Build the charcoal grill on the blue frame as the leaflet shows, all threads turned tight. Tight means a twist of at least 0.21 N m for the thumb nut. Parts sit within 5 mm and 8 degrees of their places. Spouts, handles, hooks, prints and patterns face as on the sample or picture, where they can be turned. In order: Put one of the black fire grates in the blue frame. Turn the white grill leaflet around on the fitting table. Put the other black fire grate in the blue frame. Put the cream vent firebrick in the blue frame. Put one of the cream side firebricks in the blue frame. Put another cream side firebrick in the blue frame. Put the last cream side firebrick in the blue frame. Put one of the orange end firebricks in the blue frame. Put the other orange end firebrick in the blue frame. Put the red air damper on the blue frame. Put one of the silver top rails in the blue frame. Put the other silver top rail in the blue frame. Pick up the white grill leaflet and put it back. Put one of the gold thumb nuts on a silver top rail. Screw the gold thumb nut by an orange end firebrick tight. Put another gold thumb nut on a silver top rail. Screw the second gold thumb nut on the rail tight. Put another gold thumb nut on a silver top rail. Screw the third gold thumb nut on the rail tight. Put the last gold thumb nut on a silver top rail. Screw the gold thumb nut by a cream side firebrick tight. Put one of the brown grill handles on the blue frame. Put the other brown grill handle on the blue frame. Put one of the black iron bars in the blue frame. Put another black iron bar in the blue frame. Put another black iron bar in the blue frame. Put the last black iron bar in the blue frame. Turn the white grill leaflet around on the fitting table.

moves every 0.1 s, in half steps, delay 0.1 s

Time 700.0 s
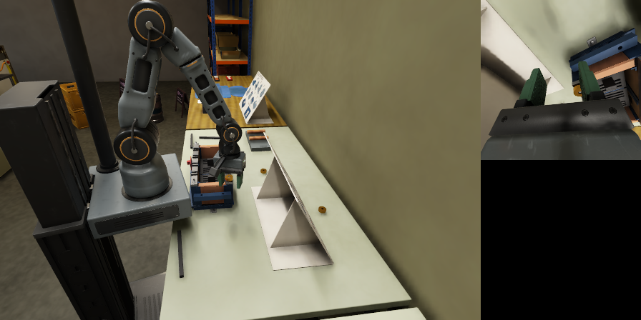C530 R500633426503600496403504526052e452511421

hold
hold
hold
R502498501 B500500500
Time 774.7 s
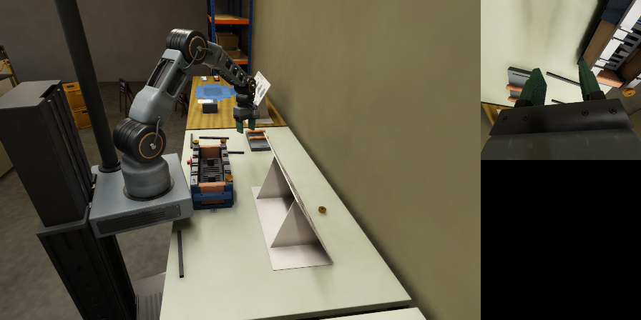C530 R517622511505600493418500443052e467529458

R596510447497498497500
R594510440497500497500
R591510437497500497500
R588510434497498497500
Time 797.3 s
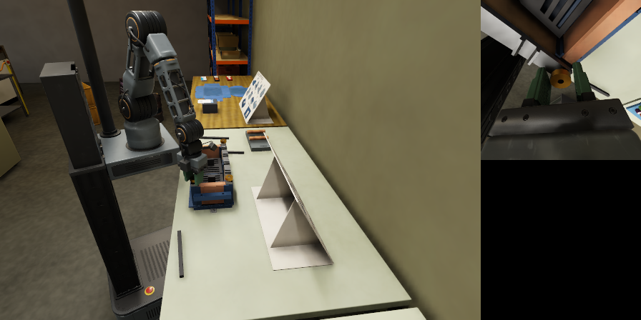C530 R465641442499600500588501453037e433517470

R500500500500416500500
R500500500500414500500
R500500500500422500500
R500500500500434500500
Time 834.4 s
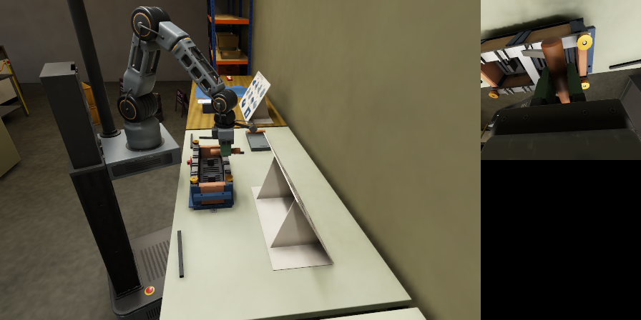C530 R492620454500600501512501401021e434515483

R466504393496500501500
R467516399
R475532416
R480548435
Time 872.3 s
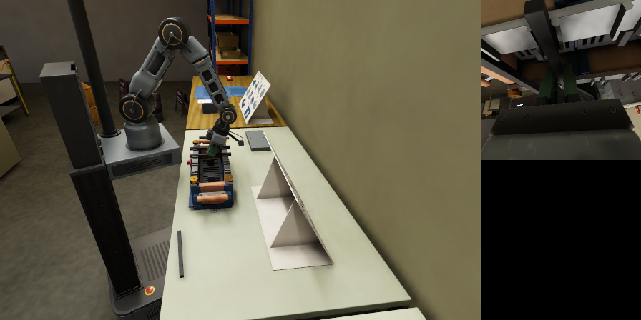C530 R476641491461592495512499401011e450522494

hold
hold
hold
R500486500500500500510
R501474502
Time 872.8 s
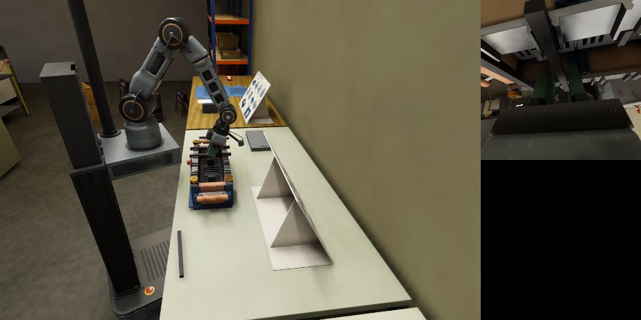C530 R476641491461592494512499401024e450522494

R500470515
R499474530501500498500
R497482553500502494500
R495488573500504492500
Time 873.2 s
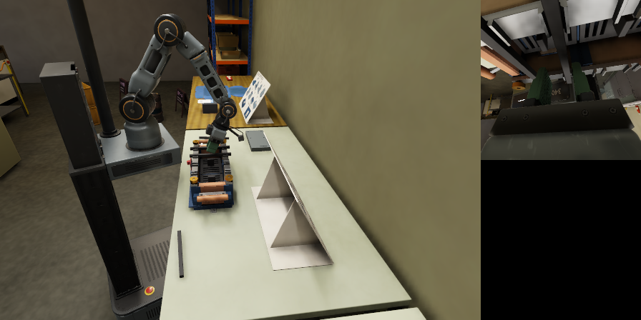C530 R476635494462592495512499401034e445519496

R494496592502504491500
R495502602501504489500
R494506606500504487500
R495508608502504487500
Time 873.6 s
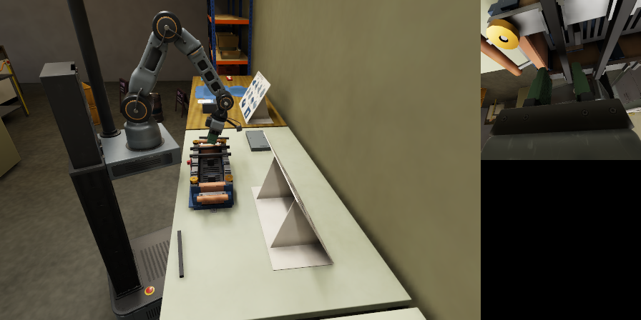C530 R475634512468595495509498400034e441517503

R495510608503504489500
R495512608501504489500
R493514609501504489500
R495516608503504489500
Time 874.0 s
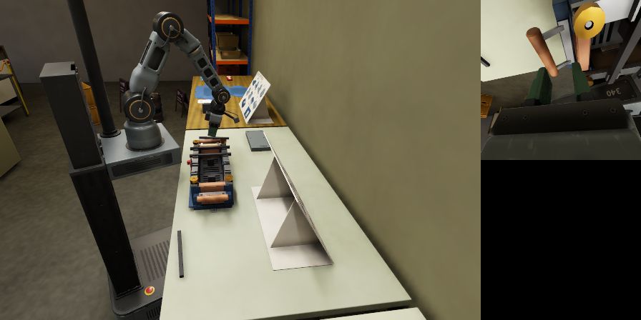C530 R473636535477597496506497400034e440519513

R495518608503504489500
R495520608503504489500
R495524608502504487500
R496526606502504487500
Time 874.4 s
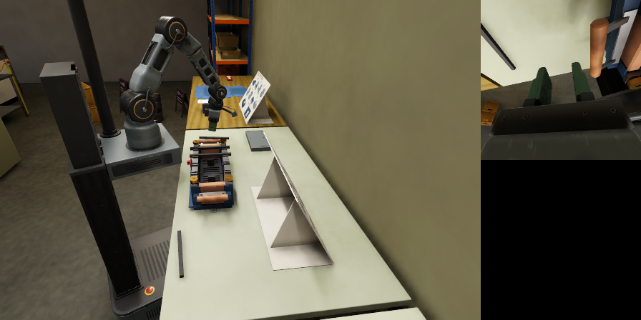C530 R472640558485599497503498400034e440523525

R496532604503504489500
R495538602503504489500
R495544595503504491500
R497550587502504491500
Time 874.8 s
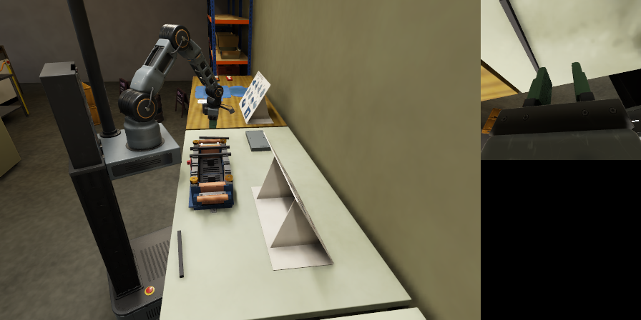C530 R471646580493600499500499400034e440531538

R498556570502504493500
R499558552502502493500
R499550532
R501540516
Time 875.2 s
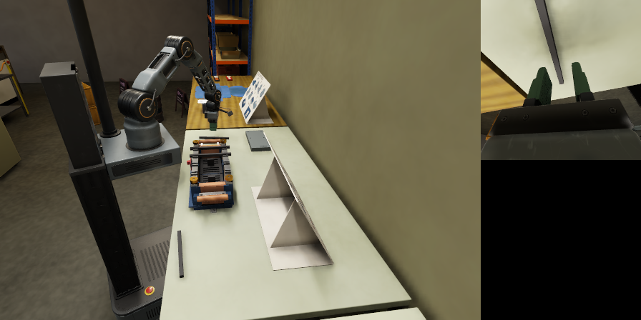C530 R470658595499600499498499400034e440542549

R500530506
R501522504
R501512502
hold
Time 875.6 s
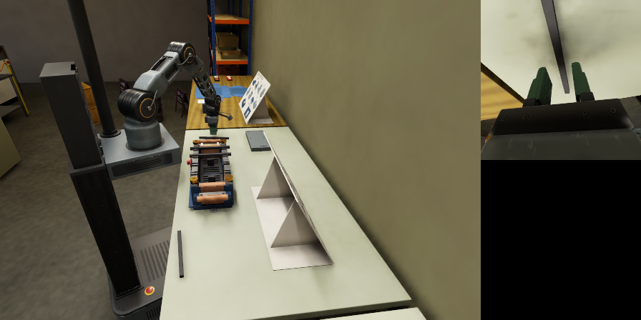C530 R470664597499600500498500400034e441547552

hold
hold
R502510499499502498500
R502522499
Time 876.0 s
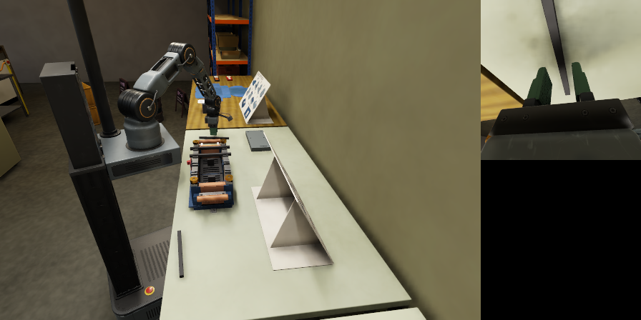C530 R470665597500600500498500400034e442548552

R502532499
R502534499
R502528499
R500520500
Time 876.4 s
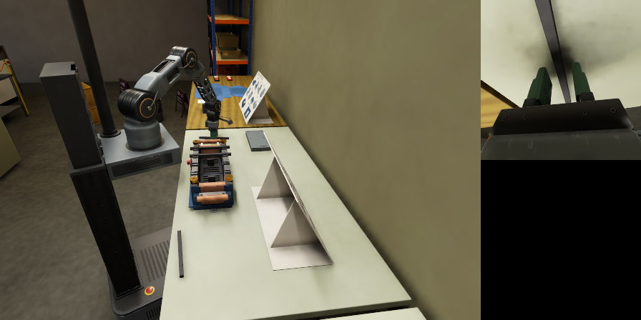C530 R470672597500600500497500400034e443552554

hold
hold
R500500500499500498466
hold
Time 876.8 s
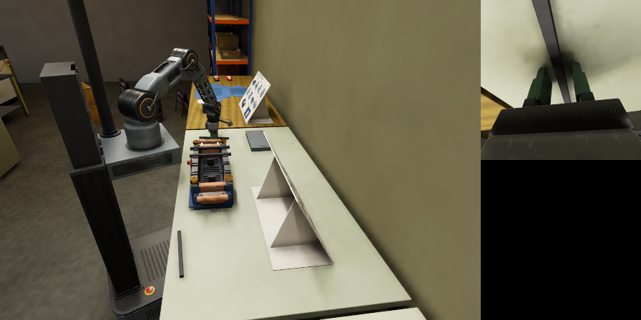C530 R470674597500600500497500400034e443554555

R500500500500500500500
hold
hold
hold
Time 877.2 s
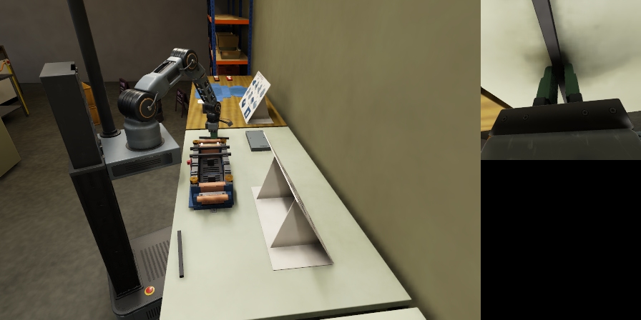C530 R470674597501600500497500400012e443554555

hold
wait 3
R499484498
R499466496
R501442489
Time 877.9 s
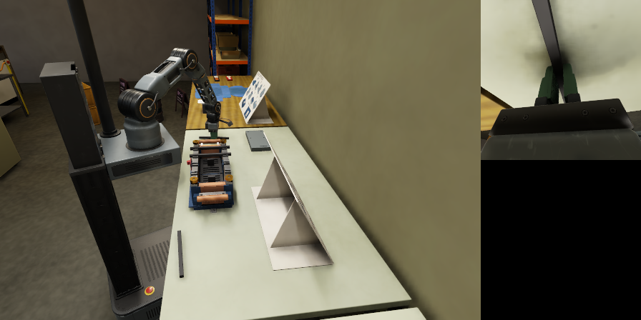C530 R470673597501600500497500400012e443553555

R502426480
R503422468
R502428458498498501500
R503434441
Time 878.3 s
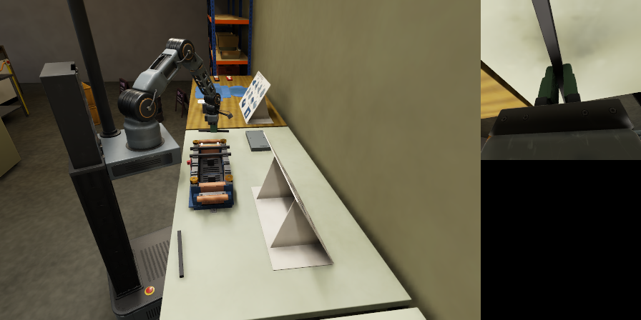C530 R470659593501600500497500400012e441542549

R505438425500496500500
R505446413
R507452404500496500500
R507460398
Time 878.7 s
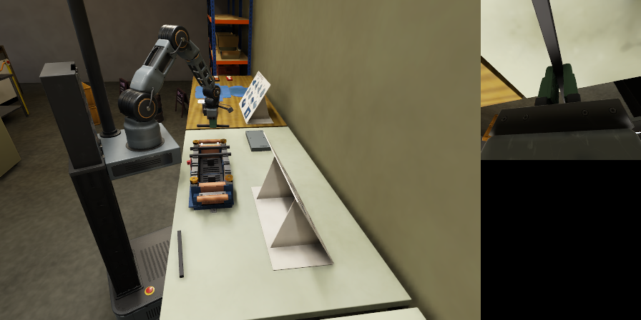C530 R471646578501600500500500400012e438529536

R507464393498496501500
R507472391498496501500
R507476391498496501500
R507480391
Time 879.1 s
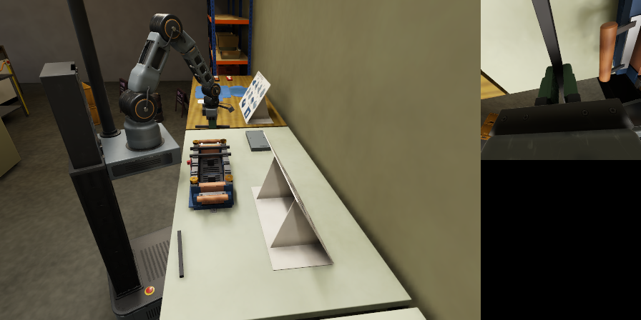C530 R473638556501600500502500400012e435519522

R508480389500496500500
R508484389
R508486389498496501500
R508488389498496501500
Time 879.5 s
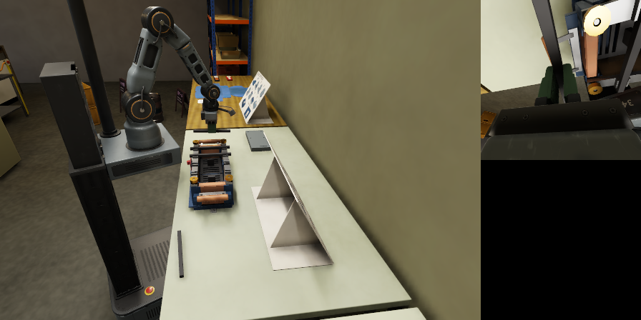C530 R474634533500600500505500400012e431514509

R508488387498496499500
R508490387498496499500
R508492387498496501500
R508496387498496501500
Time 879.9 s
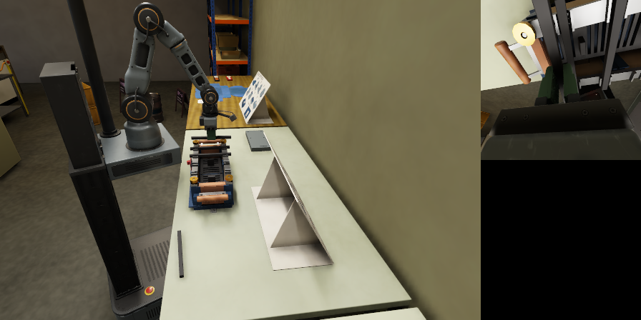C530 R476631509501600500508500400012e427511499

R508500389
R509506397498496501500
R508510410
R507516433
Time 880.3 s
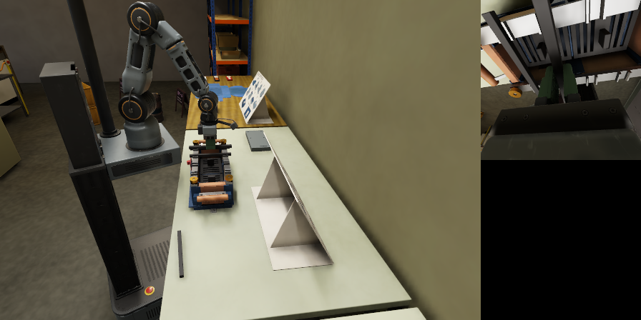C530 R477631486500600500511500401012e428512492

R503518455499498498500
R503520474
R502518485
R502510493
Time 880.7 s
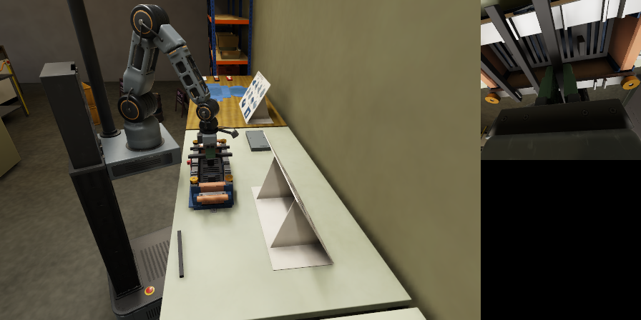C530 R477635475501600500512500401012e432513488

R501502498
hold
hold
R500508500501500502500
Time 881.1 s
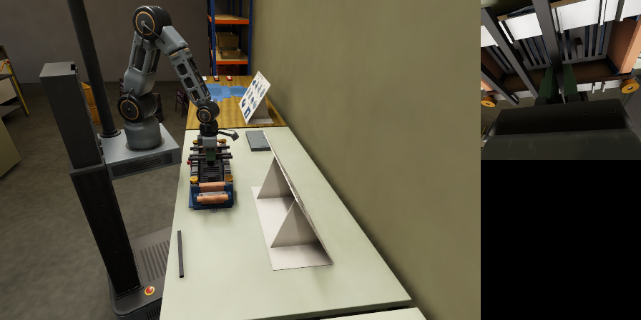C530 R478637474501600500512500401012e434514487

R498516501
R500518500
R500516500
R500516500
